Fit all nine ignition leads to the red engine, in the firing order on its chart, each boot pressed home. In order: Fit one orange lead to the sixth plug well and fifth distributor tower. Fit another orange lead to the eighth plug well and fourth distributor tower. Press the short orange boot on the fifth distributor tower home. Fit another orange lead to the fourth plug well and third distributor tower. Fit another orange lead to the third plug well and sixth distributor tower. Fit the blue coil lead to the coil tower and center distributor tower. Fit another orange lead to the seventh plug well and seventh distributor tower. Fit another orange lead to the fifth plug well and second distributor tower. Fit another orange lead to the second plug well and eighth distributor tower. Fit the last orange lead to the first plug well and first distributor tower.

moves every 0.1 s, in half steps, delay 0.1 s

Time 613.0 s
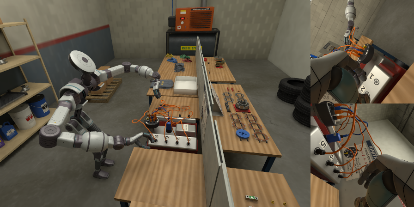C531 R479744492581555480550452572034t521531653i534585654m509585654e323679452 L504739677529593477532513594035t521470653i533415655m509414655e406676764

L543570529519490535500
R500500500 L543568529517488535500
L543572529517488533500
L543578529517488533500
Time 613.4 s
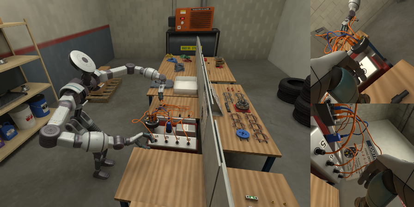C531 R479744492581555480550452572034t521531653i534585654m509585654e323679452 L512753685505599489521509597035t521470653i533415655m509414655e420679750

L533580521513490526500
L522578511509494516500
L508558504
L500530500
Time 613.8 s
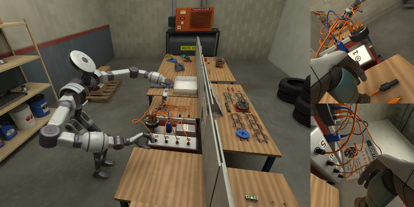C531 R479744492581555480550452572034t521531653i534585654m509585654e323679452 L517769689489599497514505599035t521470653i533415655m509414655e428687737

hold
L500500498500500500500
hold
hold
